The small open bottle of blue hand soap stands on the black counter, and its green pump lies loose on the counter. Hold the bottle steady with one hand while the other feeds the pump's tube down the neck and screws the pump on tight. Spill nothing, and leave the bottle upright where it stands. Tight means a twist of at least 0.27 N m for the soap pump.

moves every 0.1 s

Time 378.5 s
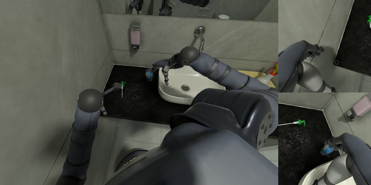C555 R531615359500600500439500579096t515488623i521606624m504606625r487607622l472604602e614581300 L452620317500600500561500421096t515512623i521394624m504394625r487393622l472396602e443623240

hold
Rm500498500
Ri498500500m500481499r500489501l500498501
Ri496500500m500456485r500458494l502476507
Ri495500500m502446462r502437467l506446496
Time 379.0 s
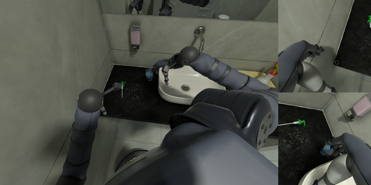C555 R531615359500600500439500579085t515488623i518605624m504570616r487574619l473587608e614581300 L452620317500600500561500421096t515512623i521394624m504394625r487393622l472396602e443623240

Rm502461457r503452448l507440467
Ri498500500m502484471l505464455
Rl501491467
Rm500499494l500501486
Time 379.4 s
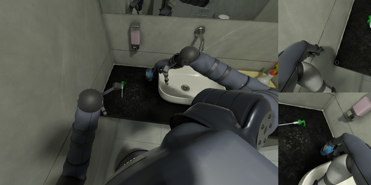C555 R531615359500600500439500579071t515488623i515605624m506543578r490540571l479538564e614581300 L452620317500600500561500421096t515512623i521394624m504394625r487393622l472396602e443623240

Rt500501500i500499500m500500495r500500495l500501495 Lt500499500i500501500m500501500r500501500
R500501503500501501500t500509501i500491501l500501497 L502501501501500498500t500491501i500509501m500509500r500509500l500507504
R501503508499503503500t500514501i500488501 L505504503503501495500t500488501i500513501m500512500r500512500l500509505e498502496
R501507514498505505500t500515501i500485501 L510507506506502491500t500492501i500511501m500512500r500512500l501509504e495503492
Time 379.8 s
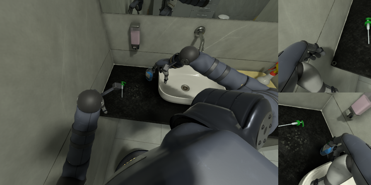C555 R531615362497600499441499581054t515499624i515594625m506543574r490540566l478539560e614582300 L454621318505600503560499420082t515502624i521406625m504404625r488404622l472403606e443623239

R501510520497507507500t500513500i500486500 L514510509508502488500t500494500i500505500m500505500r500505500l501504502e493504488
R501510524497508509500t500513500i500487500 L515512511509502486500t500498500i500499500m500499500r500504500l500503501e492505486
R502510524497508509500t500514500i500488500m500500499r500501499l501500499 L516513511509502485500t500486500i500506500m500502500e491505485
R502510523497508509500t500503500i500497500m500500501r500501500l501500500 L516513511509502485500t500498500i500499500m500501500e490504484
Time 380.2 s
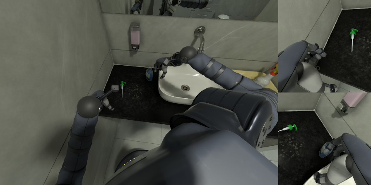C555 R531620372484599495451497587030t515516624i515577625m506543574r490540566l479539559e612584301 L461626323526595515557497418069t515493625i521411626m504408625r488409622l472408608e440625233

R502511523497508509500t501510499i501489499m500500499r500500499l500500499 L517513511509503485500t500487500i500506500m500505500e490504484
R501511523498508509500t500498500i500502500m500500501r500500501l500500501 L517514511509503485500t500505500i500499500m500502500l500501501e489503485
R501510524498508509500 L516514511509502485500m500501500e488503485
R501510524497508509500 L516514511510502485500l501500500e489502486
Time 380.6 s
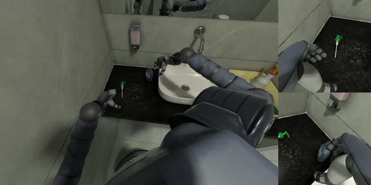C555 R531625382470595493463495593031t515515624i515578625m506543575r490540566l479539560e610587303 L469632328547585526553496416070t515495625i521410626m504410625r488409622l472408608e435626227

R502511524497508509500 L517513511510503484500l500499500e494503486
R502511523497508509500 L517514511509503484500e502504487
R502511523497508509500 L516514511509502485500e507505488
R501511523498509509500 L517514511510502485500
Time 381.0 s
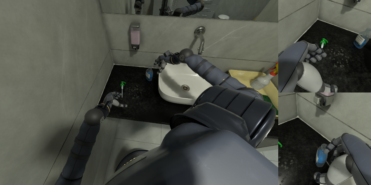C555 R532629392457590493475495597032t515514624i515579625m506543575r490540567l479539560e606590306 L478637334566567534549496413072t515497625i521410626m504410625r488409622l472408608e435627222

R501511523498509509500 L517514512510502485500
R501511523497508509500 L517514512509502485500
R502511523497508509500 L517514512509502486500
R502511523497508509500 L518515512510502485500
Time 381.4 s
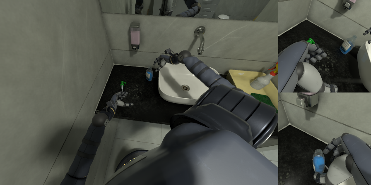C555 R532633401445584495486497599032t515514624i515579625m506543575r490540567l479539560e600596309 L485642338578549539546497411072t515497625i521410626m504410625r488409622l472408608e437628221

R501512522497508508500 L518515512510503485500
R500509519498507507500 L514512510508502488500
R500506513499505505500 L507508507505501492500
R501503506 L503504503502500496500
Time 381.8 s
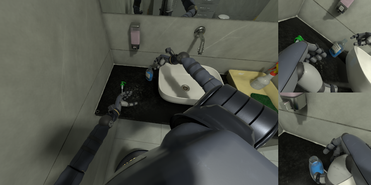C555 R532637410436577498496500600032t515514624i515579625m506543575r490540567l479539560e594600312 L491646343587529541543500410072t515497625i521410626m504410625r488409622l472408608e432625226

R501501501500501501500 L501502500
hold
hold
R499500500
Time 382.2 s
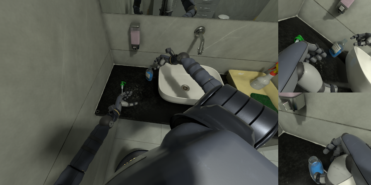C555 R532637410436576498497500600032t515514624i515579625m506543575r490540567l479539560e594600312 L492646343587528541543500410072t515497625i521410626m504410625r488409622l472408608e432625227

R497503501
R495506502
R493510502
R490513502
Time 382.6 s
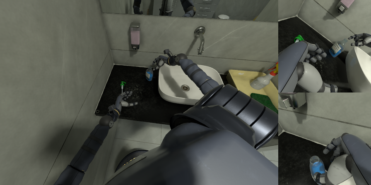C555 R529641411436576498497500600032t515514624i515579625m506543575r490540567l479539560e592602313 L492646343587528541543500410072t515497625i521410626m504410625r488409622l472408608e432625227

R487512502
R485509501
R488504500
R492502499
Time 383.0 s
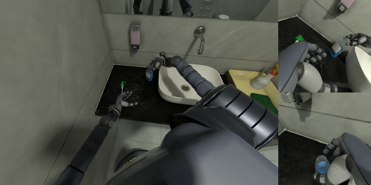C555 R524644411436577498497500600032t515514624i515579625m506543575r490540567l479539560e588604314 L492646343587528541543500410072t515497625i521410626m504410625r488409622l472408608e432625227

hold
R499500500
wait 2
Rt500505500i500496500
Ri500495500
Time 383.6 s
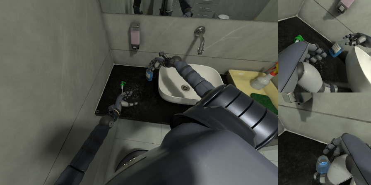C555 R523644411436577498497500600031t515515625i515578625m506543575r490540567l479539560e587604314 L492646343587528541543500410072t515497625i521410626m504410625r488409622l472408608e432625227

Rt500505500i500495500
Rt500504500i500495500
Rt500504500i500495500
Rt500504500i500495500
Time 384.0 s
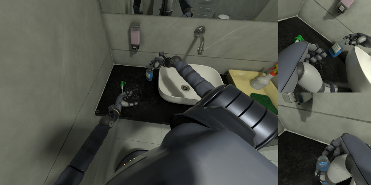C555 R523644411436577498497500600021t515521625i516571625m506543575r490540567l479539560e587604314 L492646343587528541543500410072t515497625i521410626m504410625r488409622l472408608e432625227

Rt500504500i500495500
Rt499505500i499495500
Rt499505500i499495500
Rt500505500i500495500
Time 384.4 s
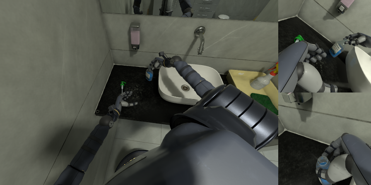C555 R523644411436577498497500600013t515527625i515566626m506543575r490540567l479539560e587604314 L492646343587528541543500410072t515497625i521410626m504410625r488409622l472408608e432625227

Rt500505500
Rt500503499i500496499r500500499l500500499
Rt501508498i501490497m500500498r500500498l500500498
Rt501513496i502485495m500500497r500500497l500500497
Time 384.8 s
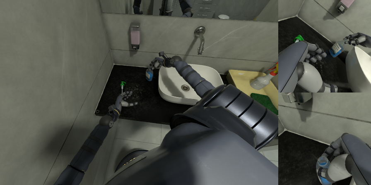C555 R523644411436577498497500600011t515528625i515564626m506543574r490540566l479539559e587604314 L492646343587528541543500410072t515497625i521410626m504410625r488409622l472408608e432625227

Rt502516495i503484495m500500497r500500497l501500497
Rt502517495i503484495m500500497r500500497
Rm500500497r500500497l501501498
Ri502483494m500500497r500500497l500500498
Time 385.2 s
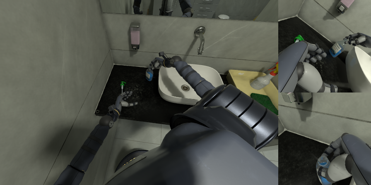C555 R523644411436577498497500600009t515529624i516564625m506543571r490540562l479539556e587604314 L492646343587528541543500410072t515497625i521410626m504410625r488409622l472408608e432625227

Rm500500497r500500497l500500498
R500498500m500500497r500500497l500500498
R500494500m500500497l500501498
R500489499t502517495m500500497r499501498l500501498
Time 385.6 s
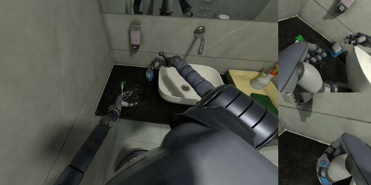C555 R523644411436577498497500600009t515529624i515563625m506544567r491540559l479540553e588604314 L492646343587528541543500410072t515497625i521410626m504410625r488409622l472408608e432625227

R498484494500496500500
R496482488500491500500m500501498r500501499l500501499
R493487483500487500500
R492495479500484500500m500501499r500501499l500501499
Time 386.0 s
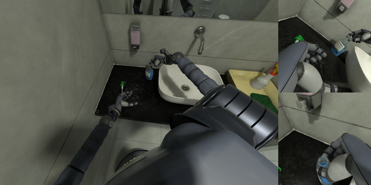C555 R522637407436577491485500599010t515529624i515563625m506544563r490541557l478541552e591601314 L492646343587528541543500410072t515497625i521410626m504410625r488409622l472408608e432625227

R491499477500482500500
R491499476500481500500
R491499476500481500500r500501499
R490499477500482500500
